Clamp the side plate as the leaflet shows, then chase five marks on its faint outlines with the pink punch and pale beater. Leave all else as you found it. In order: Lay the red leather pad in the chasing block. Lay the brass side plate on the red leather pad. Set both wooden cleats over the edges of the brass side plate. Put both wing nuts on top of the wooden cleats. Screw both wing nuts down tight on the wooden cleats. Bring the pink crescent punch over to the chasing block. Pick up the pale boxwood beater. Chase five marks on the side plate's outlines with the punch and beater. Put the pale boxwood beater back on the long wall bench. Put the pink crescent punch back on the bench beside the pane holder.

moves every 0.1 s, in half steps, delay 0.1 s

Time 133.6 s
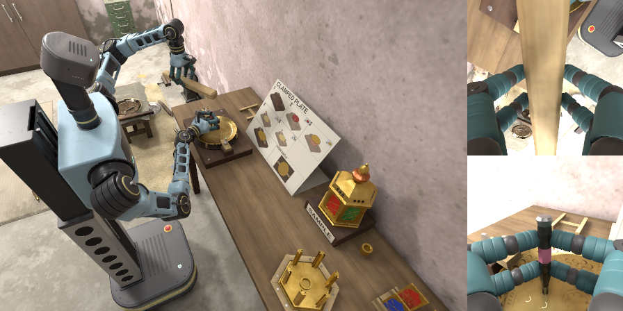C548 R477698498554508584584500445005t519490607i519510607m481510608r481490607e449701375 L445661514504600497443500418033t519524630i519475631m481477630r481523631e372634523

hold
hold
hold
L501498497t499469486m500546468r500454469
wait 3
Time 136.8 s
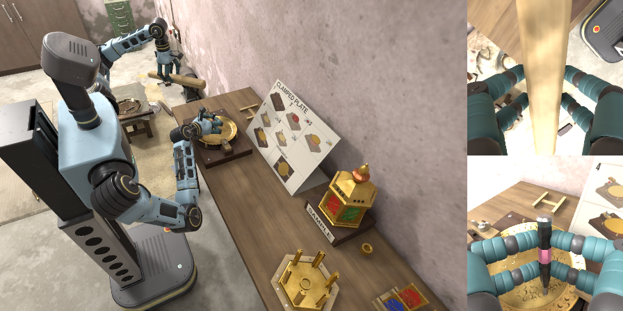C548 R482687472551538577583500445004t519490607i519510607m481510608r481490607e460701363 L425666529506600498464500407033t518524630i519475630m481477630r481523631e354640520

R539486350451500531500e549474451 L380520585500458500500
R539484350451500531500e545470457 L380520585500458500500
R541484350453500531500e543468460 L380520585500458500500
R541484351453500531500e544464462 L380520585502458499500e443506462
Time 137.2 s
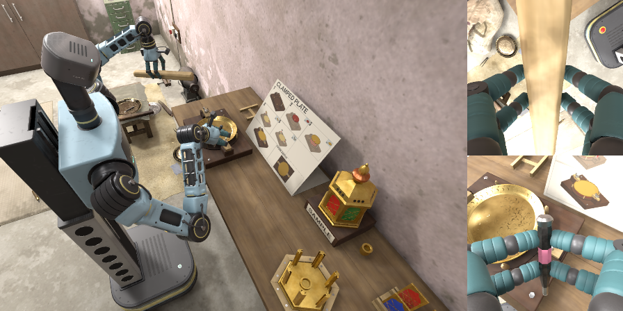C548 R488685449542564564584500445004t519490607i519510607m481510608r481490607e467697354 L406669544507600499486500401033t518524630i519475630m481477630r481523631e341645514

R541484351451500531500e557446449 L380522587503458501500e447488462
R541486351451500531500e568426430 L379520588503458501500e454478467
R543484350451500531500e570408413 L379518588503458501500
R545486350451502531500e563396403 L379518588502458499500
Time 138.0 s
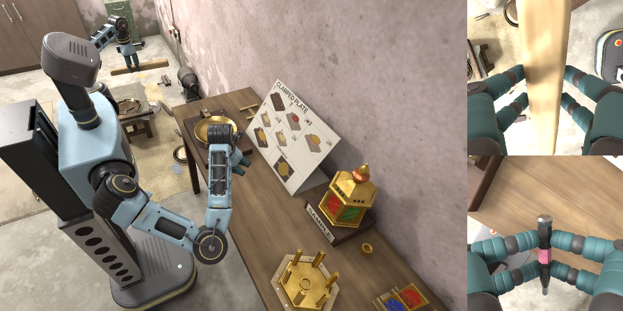C548 R502683403515596522584499446004t519490607i519510607m481510608r481490607e484674329 L369677572507600502531499405033t518524630i519475630m481477630r481523631e330644506

R537488374460502527500e502408432 L451506531503484501500
R527490408472502521500e499434453
R515494445
hold
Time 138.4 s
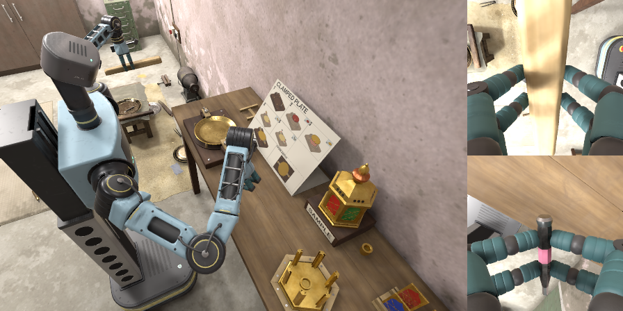C548 R507681384501600502584500445004t519490607i519510607m481510608r481490607e485659317 L361679578507600503540500409033t518524630i519475630m481477630r481523631e331643507

hold
hold
hold
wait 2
L498494496
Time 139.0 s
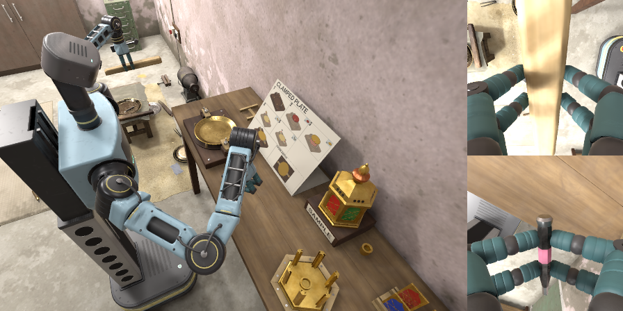C548 R508681383500600500583500445004t519490607i519510607m481510608r481490607e485657316 L361679578507600503540500409033t518524630i519475630m481477630r481523631e331643507

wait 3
R517492453498464501500e486472467
R533486418498434501500e469446435
R532484417500436500500e468446436
R519490445500458500500
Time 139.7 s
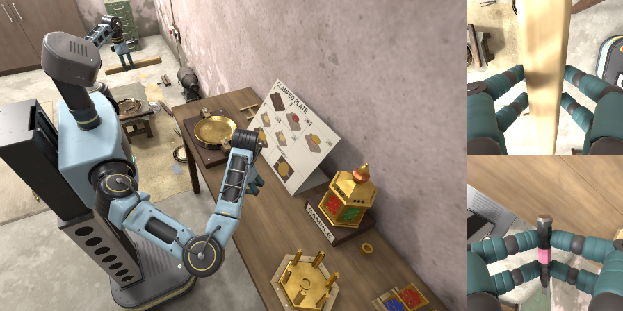C548 R510680378500600500591500458004t519490607i519510607m481510608r481490607e483654312 L361679578507600503540500409033t518524630i519475630m481477630r481523631e331643507

R508494476500482500500
hold
hold
hold
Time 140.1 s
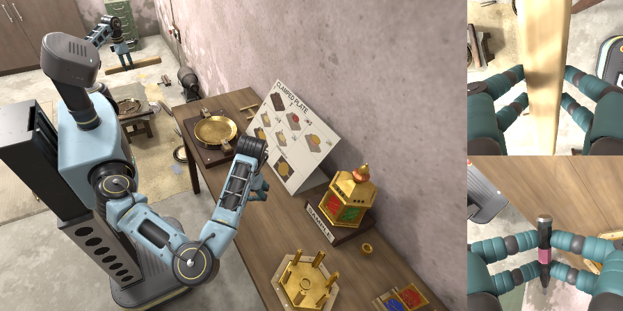C548 R512679372500600500597500475004t519490607i519510607m481510608r481490607e480650307 L360678578507600503540500409033t518524630i519475630m481477630r481523631e331643507

hold
B504496500
B511488500
B520479500
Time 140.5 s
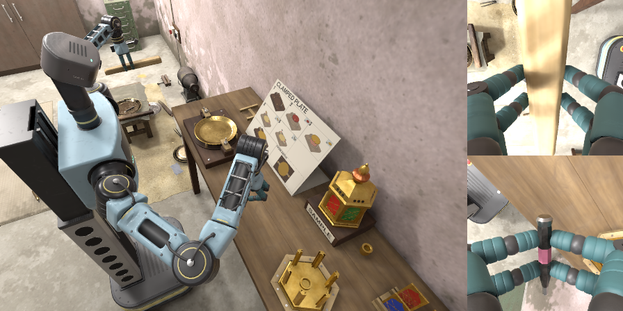C548 R512679372500600499597500475004t519490607i519510607m481510608r481490607e481650307 L361678578507600503540500409033t518524630i519475630m481477630r481523631e331643507

B527471500
B533464500
B538459500
B542455500
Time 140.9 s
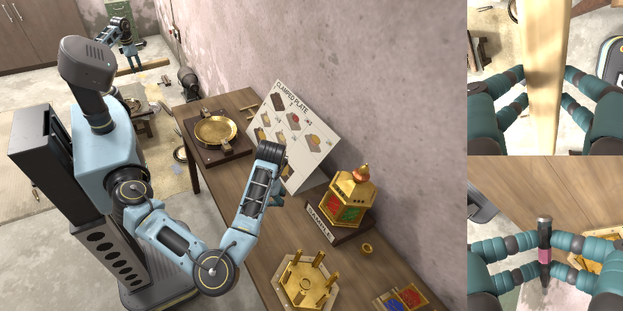C548 R527679365500600499597500474004t519490607i519510607m481510608r481490607e495650301 L375678572507600503540500409033t518524630i519475630m481477630r481523631e345643500

B545452500
Lt501469487r500454468 B546451501
R500500496 B545452501
B543454500
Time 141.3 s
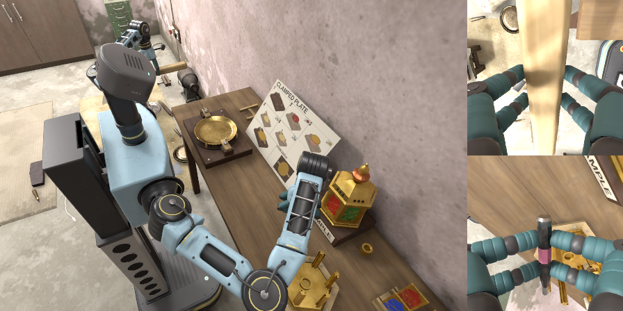C548 R553679355500600499597500475004t519490607i519510607m481510608r481490607e521650291 L401678561507600503541500409033t518524631i519475630m481477630r481523631e371643490

Rt500512492i500481480m500480478r500519483 B540458500
B535463500
B528469500
B521477500
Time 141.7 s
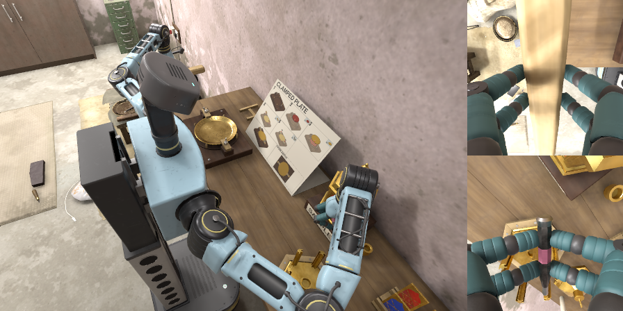C548 R577679346500600500597500475005t519489607i519510607m481510607r481489607e544650281 L424678552506600503541500409033t519524631i519475630m481477630r481523631e394643481

B514485500
B507493500
hold
hold
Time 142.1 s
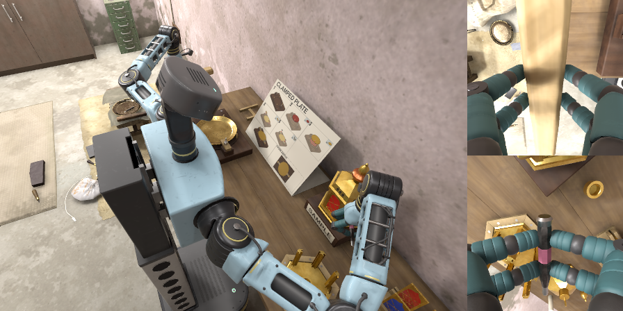C548 R586679342499600500597500475005t519489607i519510607m481510607r481489607e553650277 L433678548506600503541501409033t519524631i519475630m481477630r481523631e403643477

hold
hold
hold
hold
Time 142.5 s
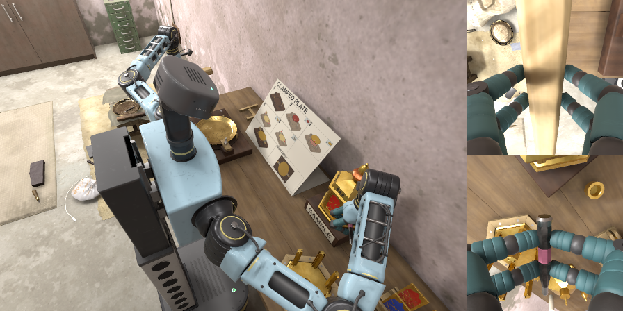C548 R585679342500600499597500475005t519489607i519510607m481510607r481489607e553650278 L433679548507600503541500409033t519524631i519475630m481477630r481523631e403643477

hold
hold
R542478486500480500500e511480512 L519528506
R588460471501460502500e518468522 L539562516
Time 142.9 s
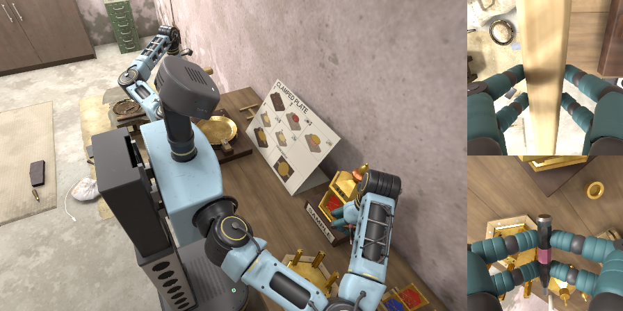C548 R585679342500600499597500475005t519489607i519510607m481510607r481489607e553650278 L433678548507600503541500409033t519524631i519475630m481477630r481523631e403643477

R628458460499442503500e528462537 L557590525
R642476457499434503500e532462546 L564600528
R635506457498436501500e526474547 L565602530
R617536461499442498500 L561600528501500497500
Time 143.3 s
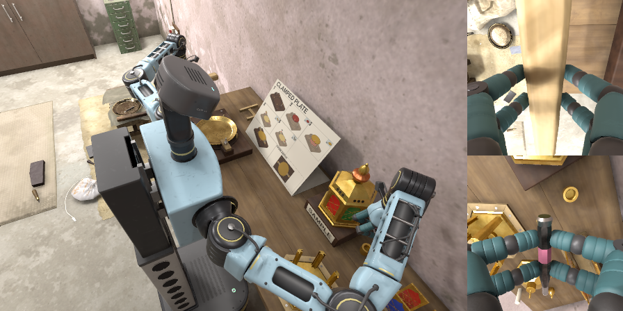C548 R601674338498600499600502500005t519489607i519510607m481510607r481489607e557645283 L440691552506600503541500409033t519524631i519475630m481477630r481523631e407644480

R590574466499452498500 L543596519
R568604475499460498500 L522586509
R550628479499466498500 L507572501
R541638484499470498500 L499556498
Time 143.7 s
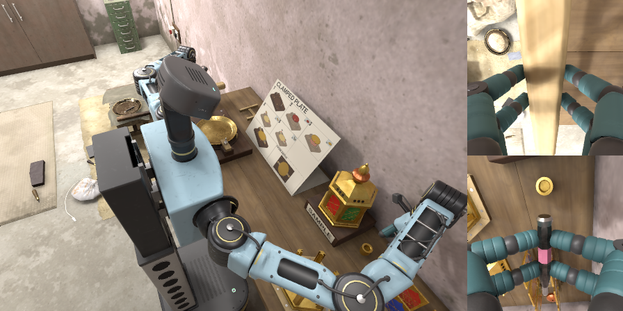C548 R618683333497600499596503528005t519490607i519510607m481510607r481489608e560645289 L448707556507600502540499409033t519524631i519475630m481477630r481523631e413644484

R537642484501472497500 L498548496
R533642486501474497500 L499540498
R524636490501480497500 L499532498
R512624494 L499522498t500476491i500539480m500538479r500462478
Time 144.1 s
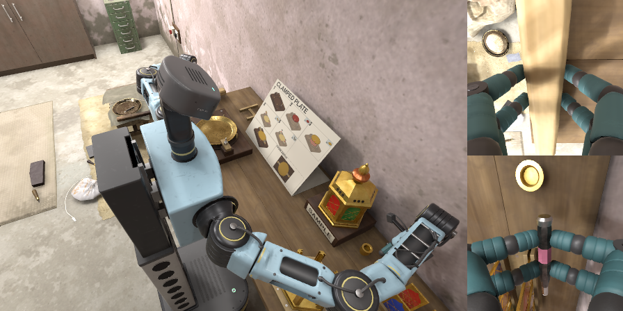C548 R625705331497600498590503543005t519490607i519510607m481510607r481489608e561652292 L449716556507600503540500409033t519524631i519475630m481477630r481523631e415645485

R504600496 Lt500492498i500514496m500514495r500485495
R500574496 L498502496t500501500i500499500m500499500r500501500
R498548496 Lt500503500i500497500m500497500r500503500
R497528499500500500500t500510494i500484486m500484485r500516488 Lt500505500i500495500m500495500r500505500
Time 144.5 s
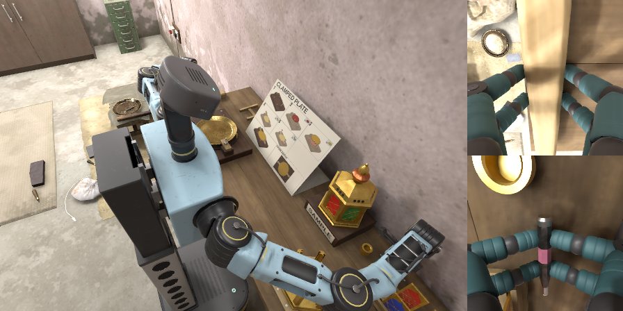C548 R626722330498600498588503547005t519489607i519510607m481510607r481489608e561658295 L449719556507600503541500409036t519525631i519474631m481476630r481525631e416645486

R497514499t500503498i500494496m500494495r500506496 Lt500510500i500490500m500490500r500511500
Rt500499500i500501500m500501500r500499500 Li500492500m500490500
Rt500497500i500503500m500503500r500497500 Lt500505500i500496500m500494500r500506500
Rt500496499i500504499m500504499r500496499 L499498498
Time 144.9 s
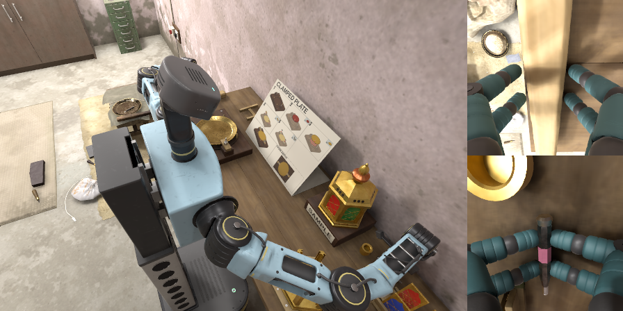C548 R626726330498600498588503547007t519488608i519511608m481511608r481488608e561660295 L448719556507600503541500409052t519534631i519466631m481468630r481533631e415645486

Rm500503499
Rr500498499
Rt500498501i500502501m500502501r500498501
Ri500502501m500502501r500498501
L499490498
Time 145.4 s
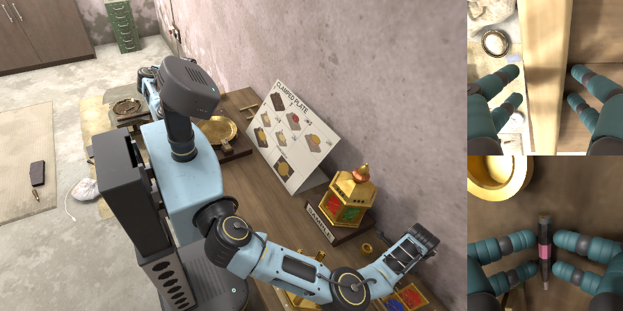C548 R626726330498600498588503547015t519484607i519515607m481515607r481484608e561660295 L448719556507600503541500409054t519535631i519465631m481465630r481535631e416645486

Rt500499501i500502501m500502501r500499501 L499480498
Rr500499501 L498460496
R499498498i500501501 L498442496
R499492498 L499418498
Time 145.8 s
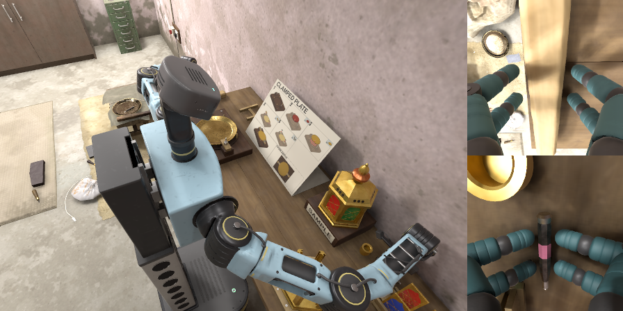C548 R626726330498600498588503547018t519483609i519517608m481517608r481483609e561660295 L449717556507600503540500409054t519535631i519465631m481465630r481535631e415645485

R499482498 L496402496t500506500i500494500m500493500r500506500
R499462498 L476404488t500508500i500492500m500492500r500508500
R499442498 L453414477e461500475
R499418498e502468490 L433424469e452506468
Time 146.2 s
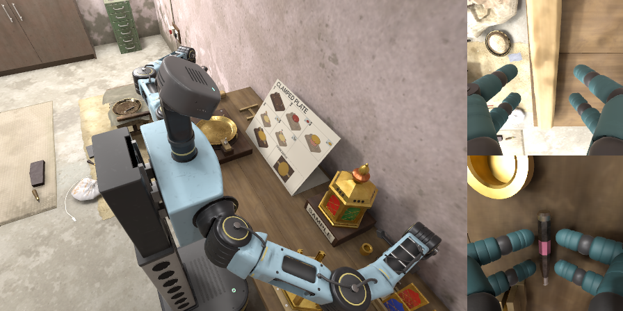C548 R626723331498600498588503547019t519483609i519517609m481517609r481483609e561659295 L448703555508600503541500409062t519540631i519461631m481461631r481539631e412644484

R494400496t500494500i500506500m500506500r500494500e502460486 L424430464t500501500
R474394488t500484508i500517508m500517508r500483508 L422432461
R452398475t500477518i500524520m500524520r500476520 L426438464
R434404466t500481519 L445454472
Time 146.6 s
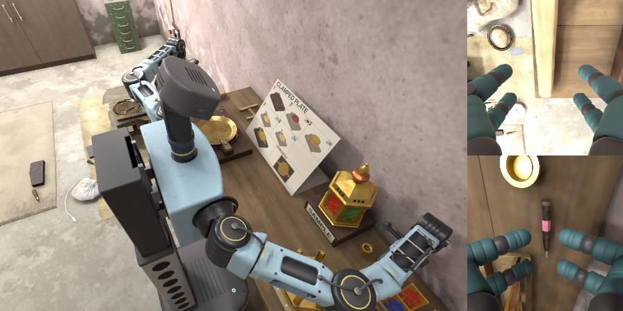C548 R625709330498600498588503547029t519477611i519522610m481522610r481478611e561653292 L437692551508600504540500409070t519543631i519457631m481458630r481543631e404644478

R427406461i500513512r500487512
R423408463t500496505m500505505 L487490491
R427412465t500498501i500502502
R444436474t500499500
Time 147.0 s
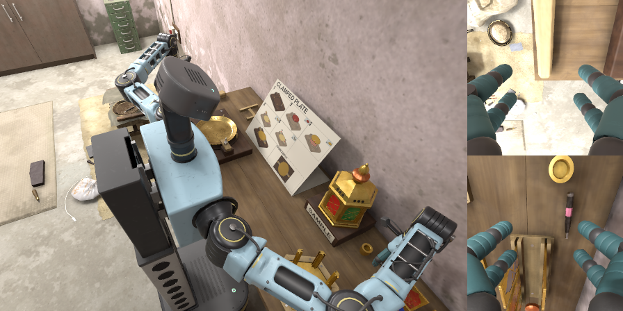C548 R615694325499600498588502547069t519458629i519542628m481542628r481458629e555649280 L430686547508600503541500409070t519543631i519457631m481458630r481543631e400644475

hold
hold
hold
hold
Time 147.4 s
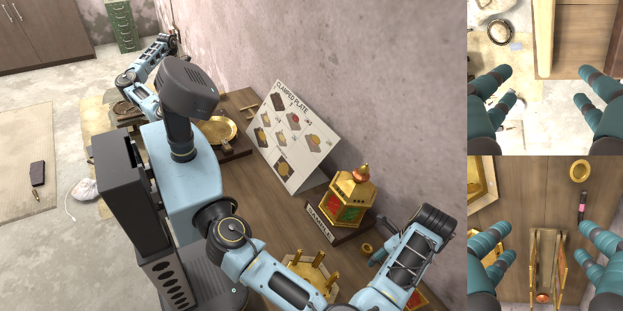C548 R608686322498600498588502547070t519457629i519543629m481543629r481457629e551647275 L430686547507600503541500409070t519543631i519457631m481458630r481543631e401644475

hold
hold
hold
hold
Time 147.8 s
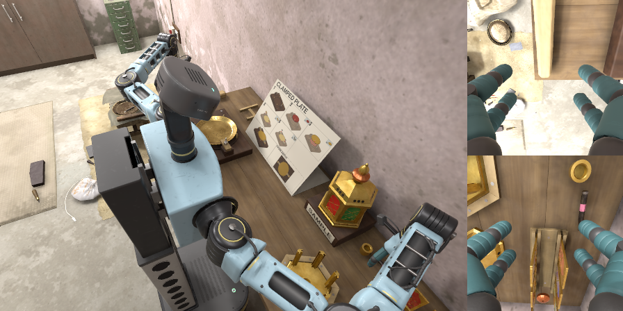C548 R608686322498600498588503547070t519457629i519543629m481543629r481457629e552647275 L430686547507600503541500409070t519543631i519457631m481458630r481543631e400644475

L497498499
hold
hold
hold
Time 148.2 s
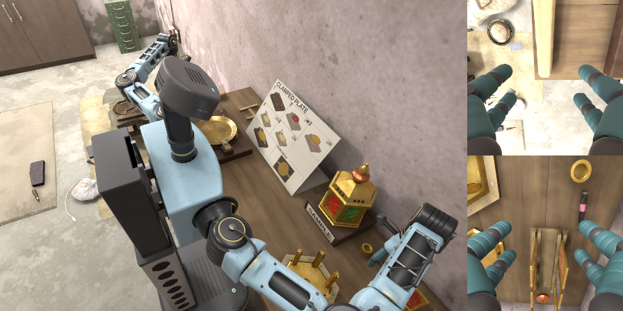C548 R608686322498600498588503547070t519457629i519543629m481543629r481457629e552647275 L430686547507600503541500409070t519543631i519457631m481458630r481543631e401644475

hold
L499500498
done
